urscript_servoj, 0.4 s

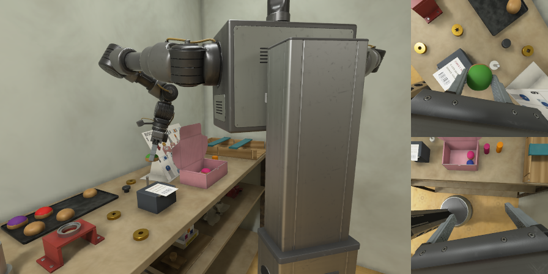R joints 102 60 -83 131 -74 12 102, 444 -259 368, 18 38 -91, 90 -43 0, 110. L joints 105 43 -132 126 -77 -9 -101, 386 399 190, -6 31 -95, 100 1 -6, 52. Torso joints 865. Base. Camera -550 334 440, 97 -18 -18, -19 -98 -3
servoj([1.7831, 1.0418, -1.4467, 2.2858, -1.2941, 0.2161, 1.7776]) # right
rq_move(0) # right
servoj([1.8355, 0.7517, -2.3014, 2.2078, -1.3365, -0.1566, -1.7547]) # left
rq_move(135) # left
set_torso([0.865])
set_base([0.000, 0.000, 0.0000])

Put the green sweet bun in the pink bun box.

servoj([1.7837, 1.0424, -1.4463, 2.2852, -1.2940, 0.2179, 1.7767]) # right
servoj([1.7352, 0.4585, -2.2171, 2.2029, -1.3133, -0.1646, -1.5997]) # left
